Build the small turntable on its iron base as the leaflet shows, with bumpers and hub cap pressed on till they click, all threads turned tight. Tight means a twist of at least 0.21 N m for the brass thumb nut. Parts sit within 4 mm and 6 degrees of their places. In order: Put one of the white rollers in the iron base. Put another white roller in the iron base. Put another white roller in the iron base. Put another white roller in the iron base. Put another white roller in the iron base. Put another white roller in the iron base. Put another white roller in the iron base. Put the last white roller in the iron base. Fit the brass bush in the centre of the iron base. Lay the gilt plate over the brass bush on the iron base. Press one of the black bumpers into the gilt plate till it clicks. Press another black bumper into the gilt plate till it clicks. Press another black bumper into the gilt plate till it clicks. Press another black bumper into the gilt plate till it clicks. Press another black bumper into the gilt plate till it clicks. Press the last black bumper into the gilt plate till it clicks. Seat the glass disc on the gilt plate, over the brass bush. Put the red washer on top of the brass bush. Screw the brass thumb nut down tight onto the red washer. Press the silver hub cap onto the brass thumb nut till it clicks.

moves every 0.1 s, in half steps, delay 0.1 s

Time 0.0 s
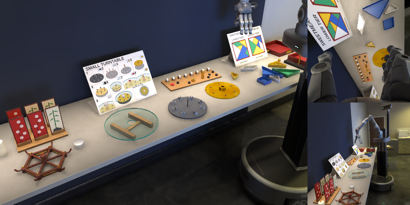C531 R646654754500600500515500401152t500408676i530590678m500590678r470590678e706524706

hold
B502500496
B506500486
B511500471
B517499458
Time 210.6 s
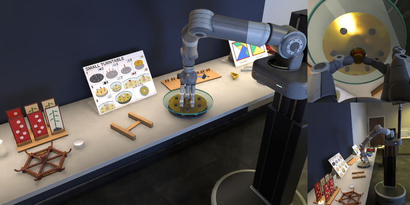C531 R544717627499600495488495401022t500474658i530605672m500520659r470599675e548585554

R502500498500478500500t500498500i500499501m500502500
R502500498500462500500t500497500m500503500
R500500500500444500500t500496500i500507495m500506500r500508495
R500500500500418500500i500514490r500514491
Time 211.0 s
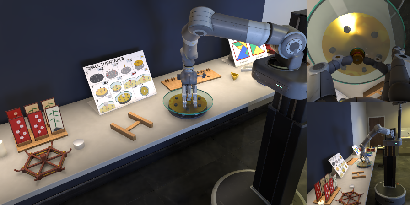C531 R544717626500600494508494400028t500471658i530603673m500522660r470599675e548583556

R500500500502398500500i500511492r500519487
R502500502502388500500t500501500i500517487r500515489
R502500502500386498500r500512491
R501498504500386498500i500509493r500507494
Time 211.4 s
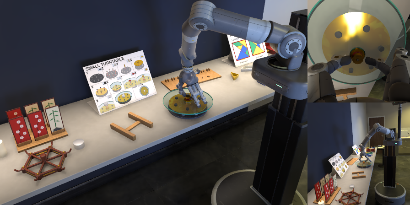C531 R544718626503600496572495431036t500468658i530612667m500527660r470617663e550578560

R498498502500386500500i500505496
R502500500502388500500i500505496r500501499e520460537
R502500500502388500500i500505496
R498498502500388500500r500503497
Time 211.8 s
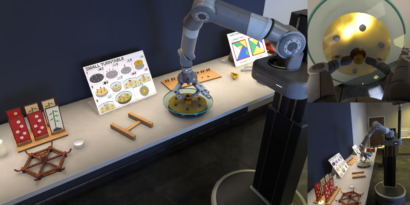C531 R544718627506600501599494512034t500470658i530621660m500527660r470621661e553570567

R498500502500388500500r500504497
R500500500500388500500
R500498500500388500500r500503497
R498498500500388500500
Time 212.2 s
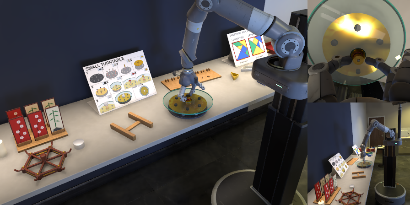C531 R544718627503600506554494584034t500470658i530624657m500527660r470623658e559562578

R500500500500388500500
R500500500500388500500
R498500500500388500500
R500500498500388500500
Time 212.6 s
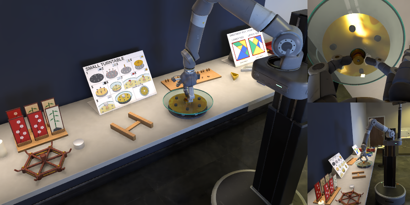C531 R544718627498600506470493595034t500470658i530625657m500527660r470625657e567557592

R500500498500388500500
R500500500500388498500
R500500500500388498500
R500500498500388500500
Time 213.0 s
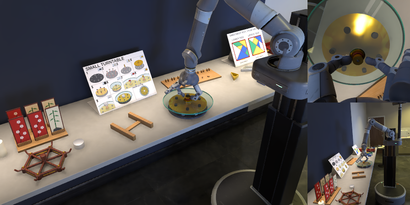C531 R543717627494600503408494538034t500470658i530625657m500528660r470625657e575556603

R502500498500388500500
R502500500500388500500
R502500500500388500500
R502500500500390498500
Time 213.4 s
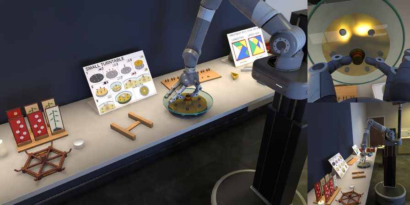C531 R543718626494600498412494453034t500470658i530625657m500528660r470625657e582557613

R502500500500390498500
R502500500500388500500
R500500500500396500500
R500500500500436500500
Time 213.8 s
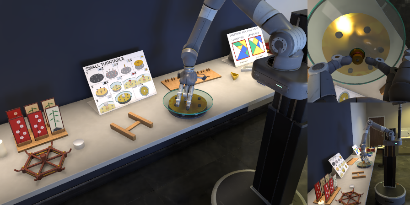C531 R544717626498600495480494402034t500470658i530625657m500528660r470625657e589560622

hold
R500500500500498500500
hold
hold
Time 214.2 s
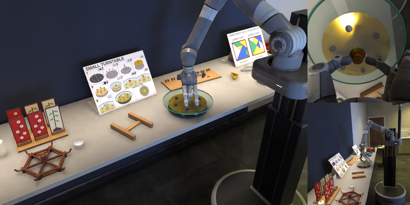C531 R544717626500600494509494401034t500470658i530625657m500528660r470625657e590561625

R500500500500506500500t500504500m500496500
R500500500500508500500t500505500m500495500
R500498500500508500500m500495500
R502498498500512500500t500499500m500495500
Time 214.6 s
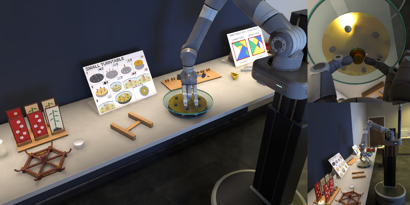C531 R544717626500600494505494400028t500472658i530625657m500524660r470625657e590561624

R502500498500520500500m500495500
R500500498500534500500t500499500m500499500
R500500500500566500500t500508497i500497503m500490495r500497503
R498500500500594500500t500516493i500493506m500480488r500493506
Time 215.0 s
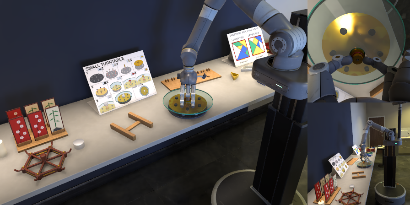C531 R544717626498600495482494402027t500471658i530625657m500521660r470625657e589560623

R498500500500606500500t500520489i500493506m500472482r500493506
R500498500500608500500t500519490i500492506r500492506
R500498500500608502500t500520490i500492506m500472484r500492506
R500498500500608502500i500492506r500492506
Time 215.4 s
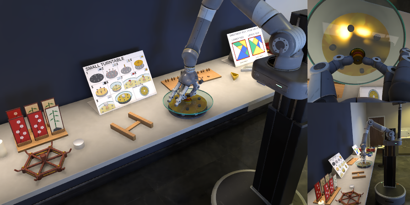C531 R543718627495600497416494446022t500474657i530616664m500519659r470616664e584558616

R500498500498608500500i500492505r500492505
R500500500498608500500i500492505m500472483r500492505
R500500498500608500500i500493504r500492505
R500500498500608500500i500492504r500492505
